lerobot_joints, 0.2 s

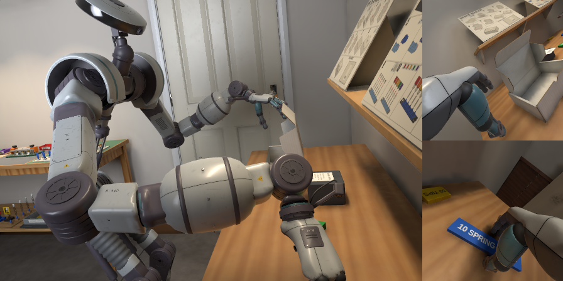R joints 61 57 -36 88 25 -94 91, 734 -613 24, 0 -2 -100, 23 -97 2, 69, tips 21 14 153, 30 102 154, 6 104 154. L joints 18 45 27 121 73 -62 -19, 612 447 178, 38 -18 -91, -82 39 -42, 99, tips 21 2 153, 30 -117 155, 6 -118 155. Torso joints 449. Base. Camera 706 -1168 495, -24 94 -23, 97 22 -13
{"right_j1.pos": 61.3, "right_j2.pos": 56.9, "right_j3.pos": -36.1, "right_j4.pos": 88.1, "right_j5.pos": 25.2, "right_j6.pos": -94.4, "right_j7.pos": 91.3, "right_grip.pos": 58, "right_thumb_x.pos": 21.3, "right_thumb_y.pos": 13.8, "right_thumb_z.pos": 152.9, "right_index_x.pos": 29.9, "right_index_y.pos": 102.4, "right_index_z.pos": 154.4, "right_middle_x.pos": 5.8, "right_middle_y.pos": 103.8, "right_middle_z.pos": 154.2, "left_j1.pos": 17.5, "left_j2.pos": 45.0, "left_j3.pos": 26.9, "left_j4.pos": 120.8, "left_j5.pos": 73.1, "left_j6.pos": -62.0, "left_j7.pos": -19.0, "left_grip.pos": 83, "left_thumb_x.pos": 21.3, "left_thumb_y.pos": 2.0, "left_thumb_z.pos": 153.2, "left_index_x.pos": 30.1, "left_index_y.pos": -117.4, "left_index_z.pos": 154.8, "left_middle_x.pos": 5.9, "left_middle_y.pos": -117.9, "left_middle_z.pos": 154.6, "t1.pos": 448.9, "forward.pos": 0.0, "left.pos": 0.0, "turn_left.pos": 0.0}

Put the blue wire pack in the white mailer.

{"right_j1.pos": 60.7, "right_j2.pos": 56.4, "right_j3.pos": -36.2, "right_j4.pos": 87.4, "right_j5.pos": 24.6, "right_j6.pos": -93.2, "right_j7.pos": 91.7, "right_grip.pos": 59, "right_thumb_x.pos": 20.8, "right_thumb_y.pos": 12.7, "right_thumb_z.pos": 152.8, "right_index_x.pos": 29.9, "right_index_y.pos": 101.8, "right_index_z.pos": 154.4, "right_middle_x.pos": 5.8, "right_middle_y.pos": 103.5, "right_middle_z.pos": 154.2, "left_j1.pos": 17.7, "left_j2.pos": 45.1, "left_j3.pos": 26.6, "left_j4.pos": 120.7, "left_j5.pos": 73.0, "left_j6.pos": -61.9, "left_j7.pos": -18.9, "left_grip.pos": 84, "left_thumb_x.pos": 21.5, "left_thumb_y.pos": 2.1, "left_thumb_z.pos": 153.6, "left_index_x.pos": 30.1, "left_index_y.pos": -117.6, "left_index_z.pos": 154.7, "left_middle_x.pos": 5.9, "left_middle_y.pos": -117.7, "left_middle_z.pos": 154.6, "t1.pos": 448.9, "forward.pos": -0.2, "left.pos": 0.1, "turn_left.pos": 0.0}
